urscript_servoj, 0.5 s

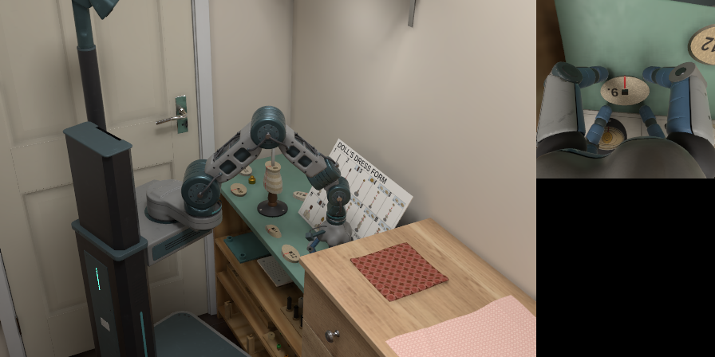R joints 89 -43 38 104 0 38 -78, 335 -449 27, 0 1 -100, 85 53 0, 76, tips 0 -48 158, 47 0 157, 0 47 157, -48 0 158. Torso joints 558. Base. Camera -1000 -1467 1300, 62 60 -50, 70 -71 0
servoj([1.5551, -0.7503, 0.6692, 1.8126, -0.0015, 0.6668, -1.3623])
rq_move(134)
set_thumb([0.000, -0.048, 0.158])
set_index([0.047, 0.000, 0.157])
set_middle([0.000, 0.047, 0.157])
set_ring([-0.048, 0.000, 0.158])
set_torso([0.558])
set_base([0.000, 0.000, 0.0000])

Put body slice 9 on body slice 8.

servoj([1.5530, -0.7474, 0.6917, 1.8120, -0.0025, 0.6415, -1.3631])
set_thumb([0.000, -0.047, 0.158])
set_index([0.048, 0.000, 0.158])
set_middle([0.000, 0.048, 0.157])
set_base([0.000, 0.000, -0.0003])
